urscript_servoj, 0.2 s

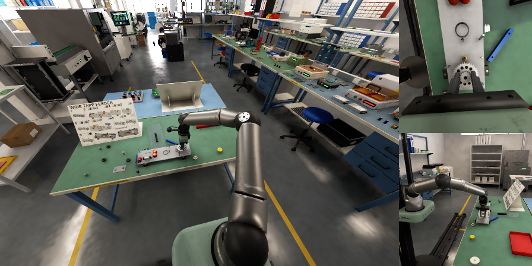R joints 29 69 63 88 -57 58 -45, 619 124 869, 0 18 -98, 100 0 0, 26. Torso joints 551. Base. Camera 13 132 1566, 70 -16 -70, -22 -98 0
servoj([0.5034, 1.1971, 1.0942, 1.5378, -1.0031, 1.0097, -0.7924])
rq_move(196)
set_torso([0.551])
set_base([0.000, 0.000, 0.0000])

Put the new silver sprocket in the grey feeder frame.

servoj([0.5045, 1.1992, 1.0911, 1.5393, -1.0049, 1.0059, -0.7929])
rq_move(255)
